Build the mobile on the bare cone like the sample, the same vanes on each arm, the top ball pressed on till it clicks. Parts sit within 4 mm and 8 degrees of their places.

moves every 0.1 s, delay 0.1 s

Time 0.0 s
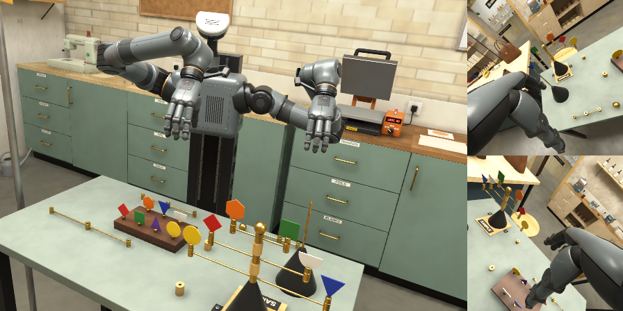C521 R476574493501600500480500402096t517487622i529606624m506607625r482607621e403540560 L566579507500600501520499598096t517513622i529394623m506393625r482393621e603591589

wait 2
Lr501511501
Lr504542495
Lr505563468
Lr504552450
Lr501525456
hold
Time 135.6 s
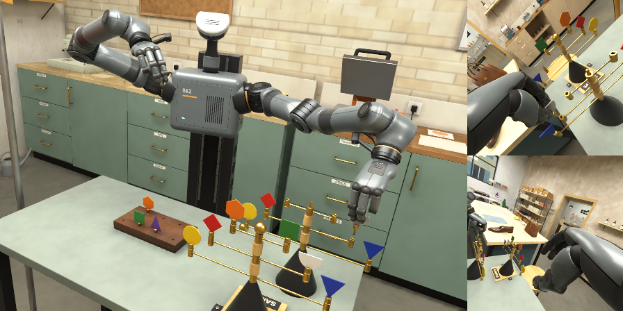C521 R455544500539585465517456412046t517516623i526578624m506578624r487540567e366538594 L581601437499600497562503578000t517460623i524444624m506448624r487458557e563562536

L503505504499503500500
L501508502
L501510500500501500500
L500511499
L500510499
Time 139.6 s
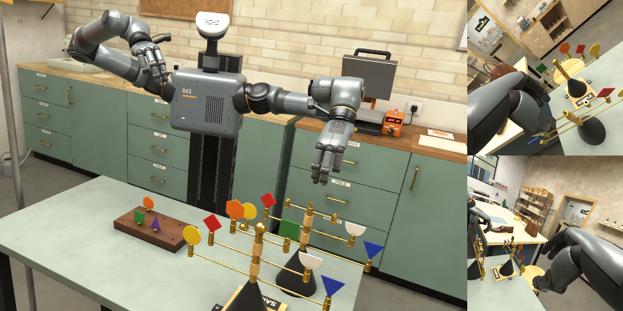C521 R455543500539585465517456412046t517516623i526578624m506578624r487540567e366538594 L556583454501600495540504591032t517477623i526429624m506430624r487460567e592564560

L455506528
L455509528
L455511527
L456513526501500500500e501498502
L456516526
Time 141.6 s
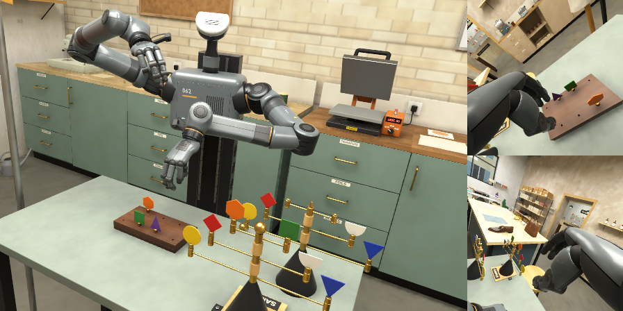C521 R455543500539585465516456412046t517516623i526578624m506578624r487540567e366538594 L462624505500600500541500591032t517477623i526429624m506430624r487460567e562590539

L464520514500500500500
L473515511
L486508506
L496502502
hold
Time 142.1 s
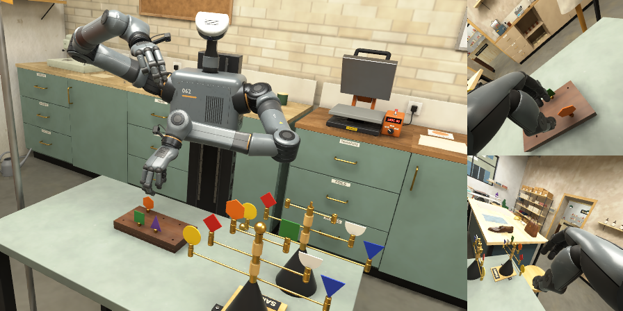C521 R455543500539585465516456412046t517516623i526578624m506578624r487540567e366538594 L450630510500600500541500591032t517477623i526429624m506430624r487460567e551594536

hold
hold
hold
L495509502
L490519504
L489523505
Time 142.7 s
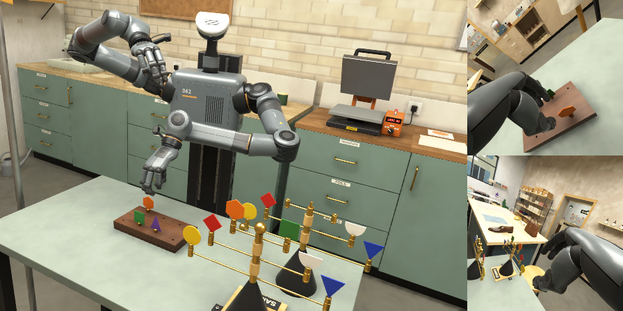C521 R455543500539585465517456412046t517516623i526578624m506578624r487540567e366538594 L448633511500600500541500591032t517477623i526429624m506430624r487460567e549596536

L491523504
L493522504
L495519503
L498511502e499502501
hold
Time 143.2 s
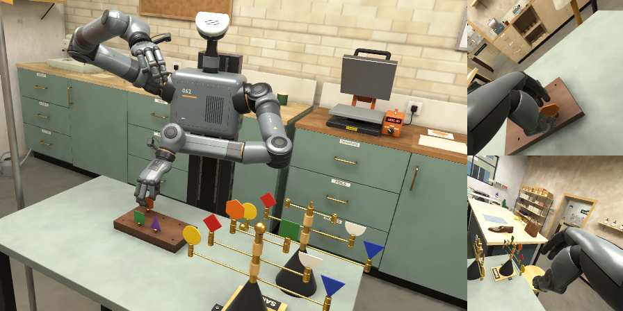C521 R455543500539585465516456412046t517516623i526578624m506578624r487540567e366538594 L444644513500600500542500591032t517477623i526429624m506430624r487460567e546601538

hold
L500499500
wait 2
L500500500t500496500i500503500m500504500
hold
Lt500496500i500503500m500504500
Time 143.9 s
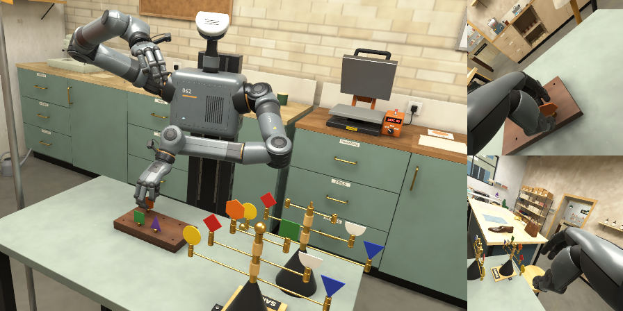C521 R455543500539585465516456412046t517516623i526578624m506578624r487540567e366538594 L444644513500600500541500591030t517477623i526430624m506430624r487460567e547600537

Lt500497500i500503500m500504500
Lt500497500i500503500m500504500
Lt500497500i500503500m500504500
Lt500497500i500503500m500504500
Lt500497500i500503500m500504500
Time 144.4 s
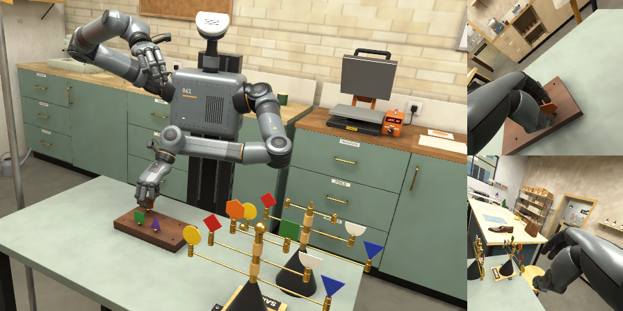C521 R455543500539585465516456412046t517516623i526578624m506578624r487540567e366538594 L444644513500600500541500591019t517471623i525435624m506437624r487460567e547600537

Lt500497500i500503500m500504500
Lt500497500i500503500m500504500
Lt500496500i500504500m500504500
Lm500504500
Lt500496500i500504500m500504500
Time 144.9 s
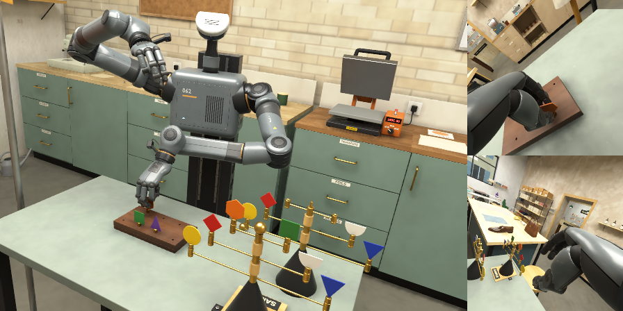C521 R455543500539585465516456412046t517516623i526578624m506578624r487540567e366538594 L444644513500600500541500591009t517467623i525440624m506443624r487460567e547600537

Lt500496500i500504500m500504500
Lt500496500i500504500m500504500
Lt500496500i500504500
Lt500501500i500504500m500501500
Lt500497499i500501499m500501499
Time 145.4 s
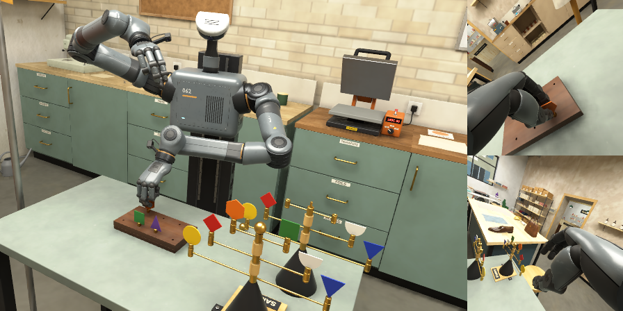C521 R455543500539585465516456412046t517516623i526578624m506578624r487540567e366538594 L444644513500600500541500591000t517462624i524445625m506448625r487460567e547600537

Lt501493497i500502498m500503498r500499498
Lt501488496i500502498m500504497r500500497
L500496500t501490497i500503499
L500490500i500504499m500504498r500500497
L500483500r500500497
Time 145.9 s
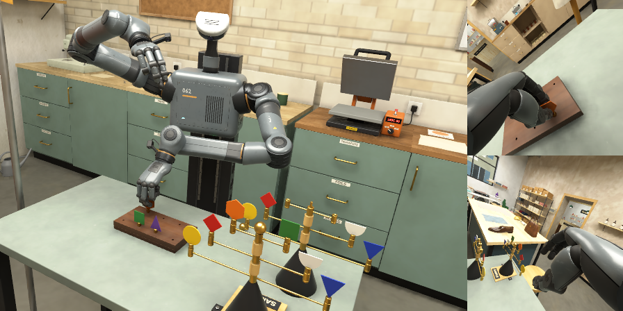C521 R455544500539585465516456412046t517516623i526578624m506578624r487540567e366538594 L444644513500600500541500591000t517461623i524445624m506448624r487460564e547600537

L500478500501500500500r500500497
L507473496m500505498r500500497
L520468489500501500500
L531467482r500499497e529479500
L537468479
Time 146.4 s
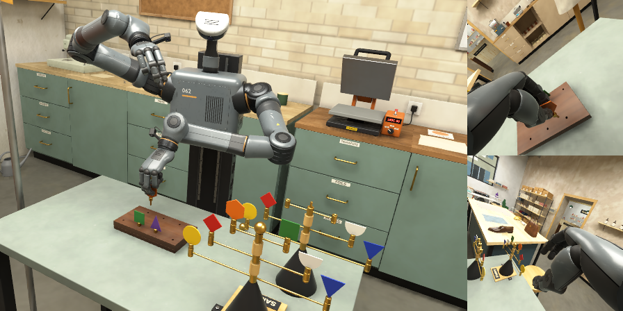C521 R455544500540585465516456412046t517516623i526578624m506578624r487540567e366538594 L450629509500600500542500591000t517461623i524445624m506448624r487460559e553593536

L539469478
L539471479r500499499
L539472479500501499500
L540473478
L540474478
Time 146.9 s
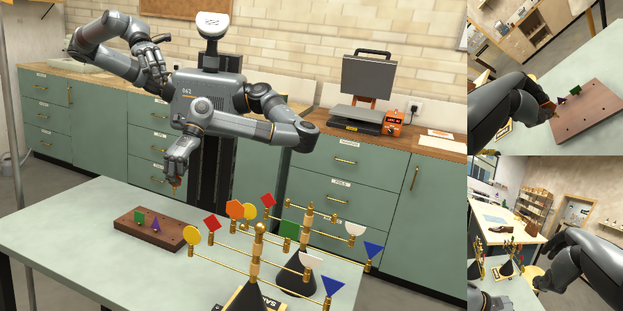C521 R455543500539585465517456412046t517516623i526578624m506578624r487540567e366538594 L469615499500600500543500590000t517461623i524445624m506448624r487458557e568585540

L541474478e527478515
L541475478e525479516
L541475477
L542475477
L542476477
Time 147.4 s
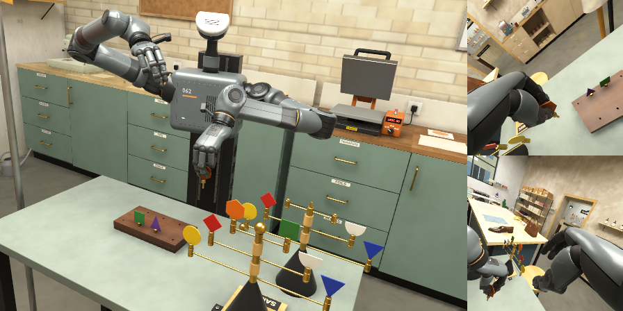C521 R455543500539585465517456412046t517516623i526578624m506578624r487540567e366537594 L491601486500600500543500590000t517461623i524445624m506448624r487458557e581575548

L542477477
L543478477500501500500
L543479477
L543480477
L544482477
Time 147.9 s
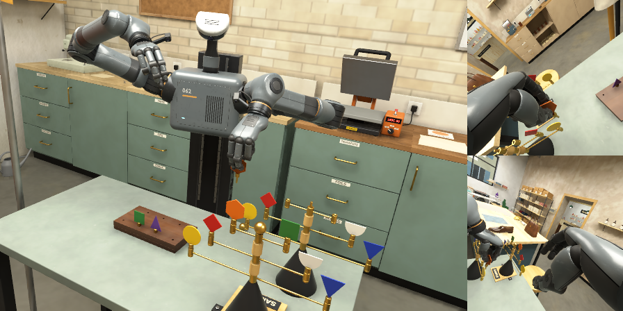C521 R455543500539585465516456412046t517516623i526578624m506578624r487540567e366538594 L514589474500600501544500590000t517461623i524445624m506448624r487458557e588568555

L544483476
L545487475
L545495475
L538505479500501499500e499499499
L524514487e501501501
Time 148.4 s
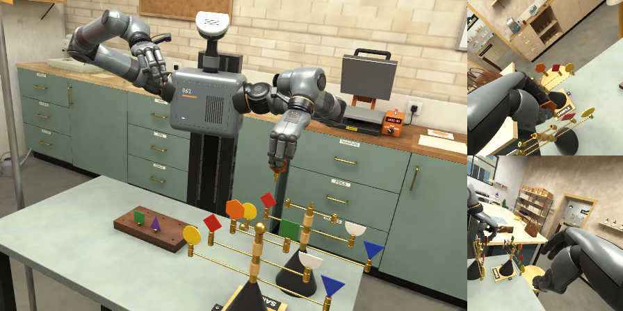C521 R455543500539585465516456412046t517516623i526578624m506578624r487540567e366537594 L540582459499600501544500590000t517461623i524445624m506448624r487458557e589565555

L511515494
L503508499499500500500
L500501500
hold
hold
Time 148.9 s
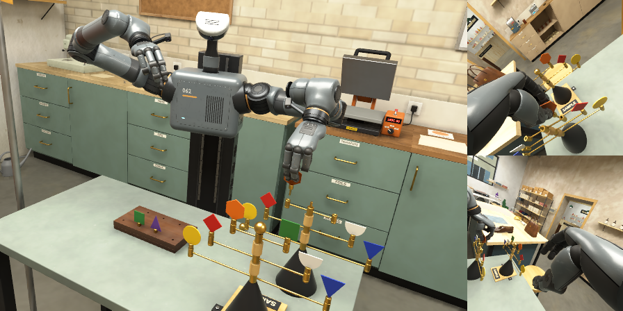C521 R455543500539585465516456412046t517516623i526578624m506578624r487540567e366537594 L545587456500600500545500589000t517461623i524445624m506448624r487458557e590566556

L499501500500507500500
L498503501499514500500
L498503501498517500500
L499503501499516500500
L499505500500511500500
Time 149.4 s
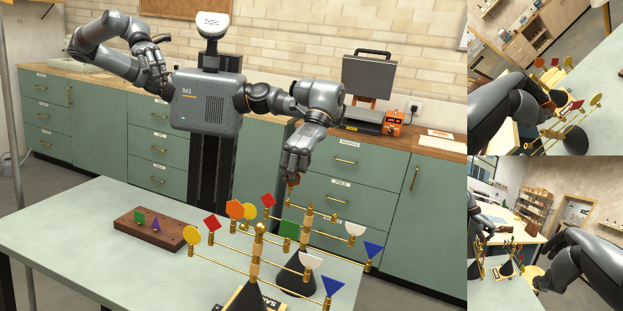C521 R455543500539585465516456412046t517516623i526578624m506578624r487540567e366537594 L544588457500600499560501580000t517461623i524445624m506448624r487458557e589567555

L499508500500506500500
L500509500
L500509500
L499509499499497500500
L498509498499495500500
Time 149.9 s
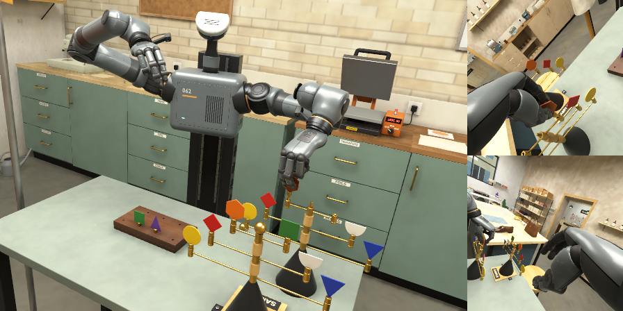C521 R455543500539585465517456412046t517516623i526578624m506578624r487540567e366537594 L544592456499600499568501573000t517461623i524445624m506448624r487458557e588569555

L499505499500496500500
hold
hold
Lt500494498m500503498r500499499
Lt500498500i500501500m500501500r500499500
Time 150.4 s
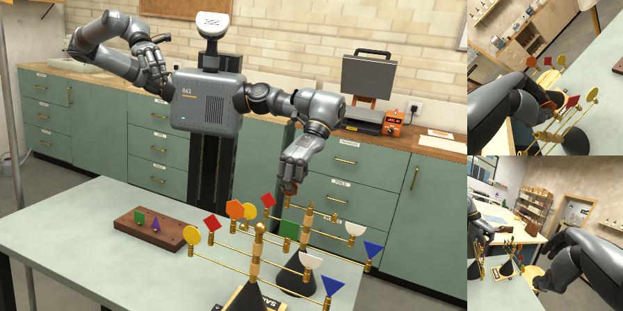C521 R455543500539585465517456412046t517516623i526578624m506578624r487540567e366537594 L543594456500600498565502576000t517461623i524445624m506448624r486458557e589570555

L500500500t500501500i500499500m500499500r500501500
Lt500501500i500498500m500499500r500501501
Lt500502500i500498500m500498500
Lt500502500i500497500m500497500
Lt500506500i501494500m500493500r500500501
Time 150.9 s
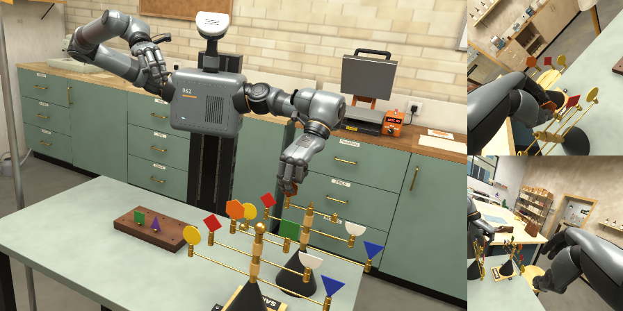C521 R455543500539585465517456412046t517516623i526578624m506578624r487540567e366537594 L543594456500600498565502576003t517464623i524442624m506446625r487458557e589570555

Lt500511500i501489500m500486500r500501505
Lt500513500i501488500m500485500r500501505
Lt500509500r500501506
Lt500505500r500501505
hold
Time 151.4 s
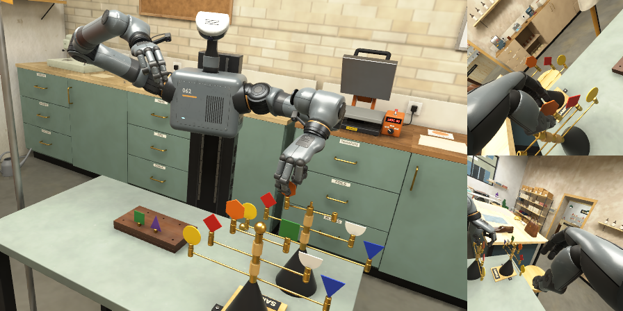C521 R455543500539585465516456412046t517516623i526578624m506578624r487540567e366537594 L543594456500600498565502576031t517477623i526429624m506429624r487460565e589570555

L500498501r500500502
L498487502
L494477505
L481478511500498500500
L467486516501497500500
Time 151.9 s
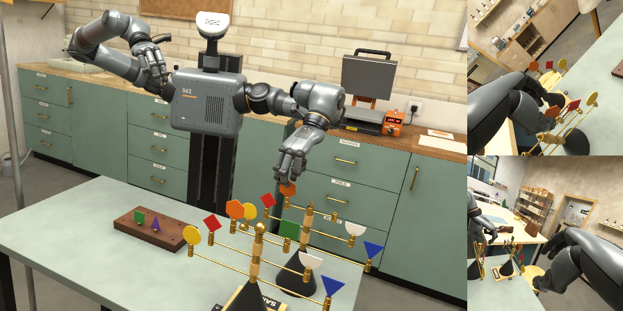C521 R455543500539585465517456412046t517516623i526578624m506578624r487540567e366537594 L540587458499600498564502577032t517477624i526429624m506429624r487460566e589568555

L456497518501497500500e499497499
L450508518500497500500
L448514517500497500500
L449517516500497500500
L449518515500498501500
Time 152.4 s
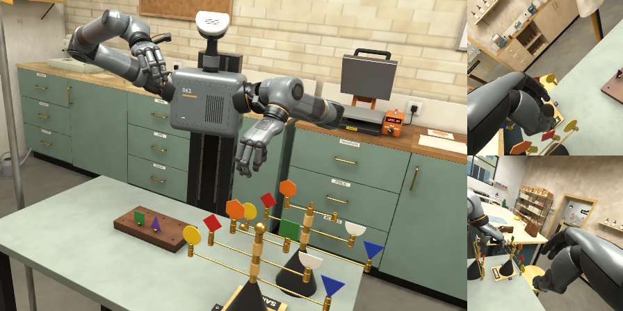C521 R455544500539585465516456412046t517516623i526578624m506578624r487540567e366537594 L514591468500600499559501581032t517477624i526429624m506429624r487460566e586570552

L449519516500498501500
L450520516501498500500
L451521516501497500500e481511484
L450522515500497500500
L451523515500497500500
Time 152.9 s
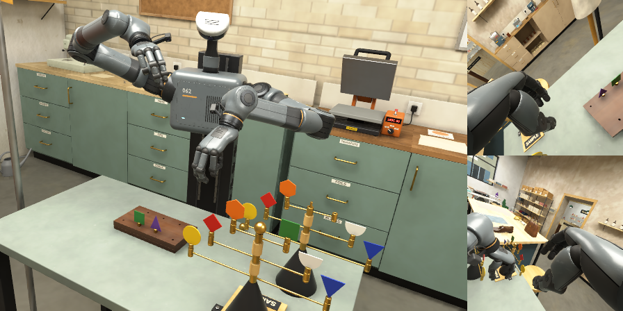C521 R455544500539585465516456412046t517516623i526578624m506578624r487540567e366538594 L490601476500600499555500583032t517477624i526429624m506429624r487460566e578575545

L452525515500497501500
L454527514500497501500
L454528514500497500500
L455530514500496500500
L458534513500495500500
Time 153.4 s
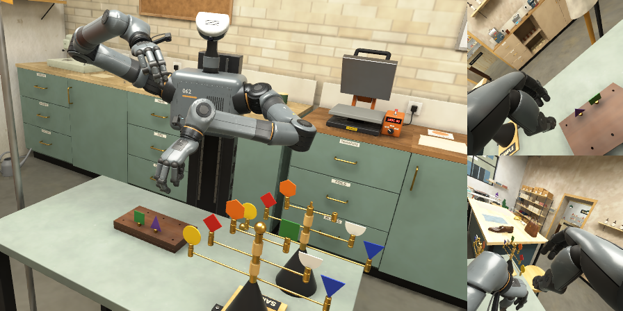C521 R455543500539585465517456412046t517516623i526578624m506578624r487540567e366538594 L462616484500600500549500587032t517477624i526429624m506429624r487460566e558586536

L462536512500495501500e470517495
L472532509500495501500e477514498
L482526506500496500500e483512500
L491515503e491506500
L498505501500499500500
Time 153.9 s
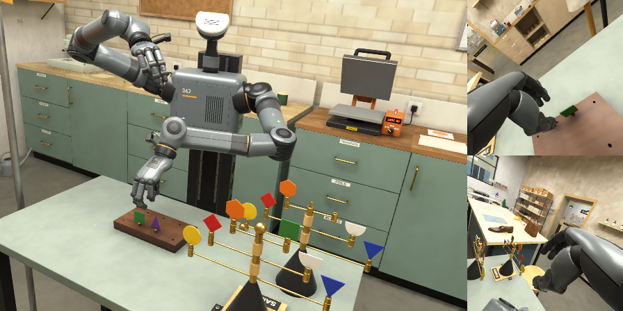C521 R455543500539585465516456412046t517516623i526578624m506578624r487540567e366537594 L448631489500600500542500591032t517477624i526429624m506429624r487460566e547593534

hold
hold
L495508503
L490518505
L489523505
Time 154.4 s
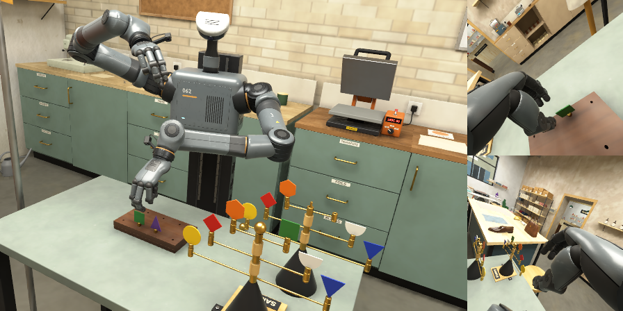C521 R455543500539585465517456412046t517516623i526578624m506578624r487540567e366538594 L446635490500600500542500591032t517477624i526429624m506429624r487460566e545595535

L491523504
L493521503
L495518502500499501500
L498511502
L500504501500500500500
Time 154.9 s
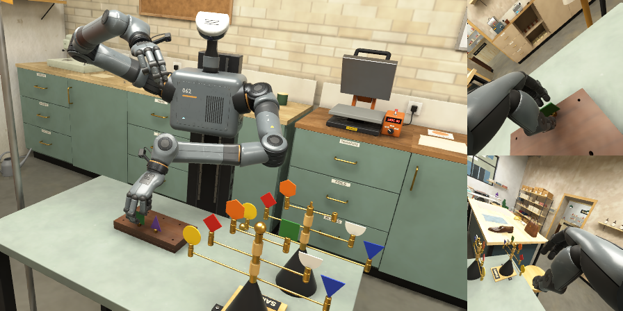C521 R455543500539585465516456412046t517516623i526578624m506578624r487540567e366538594 L442646491500600500541500591032t517477624i526429624m506429624r487460566e542600536

hold
L500499500
hold
hold
Lt500495500i500504500m500505500
hold
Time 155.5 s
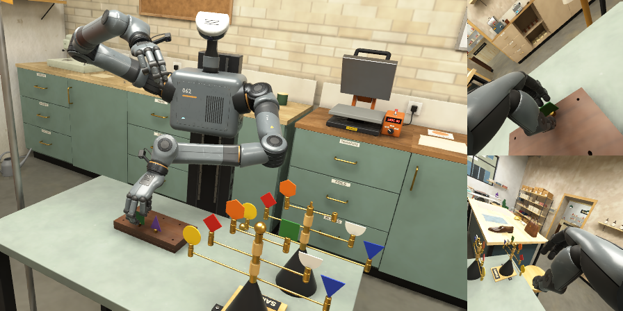C521 R455543500539585465516456412046t517516623i526578624m506578624r487540567e366538594 L442646492500600500541500591032t517477624i526429624m506429624r487460566e542599536

Lt500495500i500504500m500505500
Lt500496500i500504500m500505500
Lt500496500i500504500m500505500
Lt500496500i500504500m500505500
Lt500496500i500504500m500505500
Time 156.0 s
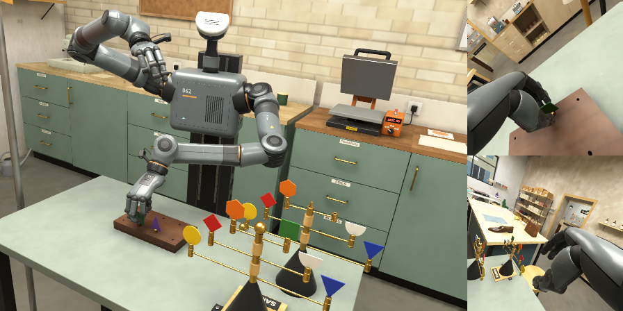C521 R455543500539585465516456412046t517516623i526578624m506578624r487540567e366538594 L442645492500600500541500591016t517469624i525436624m506438625r487460566e542599536

Lt500496500i500504500m500505500
Lt500496500i500504500m500505500
Lt500496500i500504500m500505500
Lt500496500i500504500m500505500
Lt500496500i500504500m500505500
